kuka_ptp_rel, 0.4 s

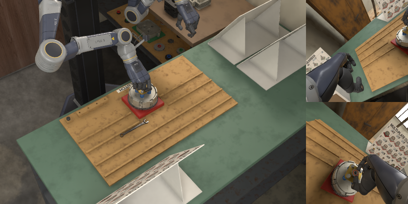R joints 26 70 -111 106 26 -76 97, 444 -36 108, 1 3 -100, 100 -1 1, 10, tips 17 29 107, 18 64 108, 6 45 64, -10 42 57, -22 41 52. L joints -5 3 26 136 12 -103 -15, 363 258 202, 0 0 -100, -100 0 0, 24, tips 16 -20 106, 16 -74 108, 6 -44 74, -10 -40 66, -22 -39 59. Torso joints 631. Base. Camera 1306 -699 1303, -49 42 -76, 61 79 3

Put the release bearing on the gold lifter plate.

R: PTP_REL {A1 0.13, A2 -0.43, A3 -0.42, A4 -0.39, A5 -0.52, A6 0.42, A7 0.06}
R: GRIP(0.0)
L: PTP_REL {A1 -0.02, A2 0.05, A3 -0.02, A4 -0.10, A5 -0.05, A6 0.03, A7 0.00}
L: GRIP(24.4)
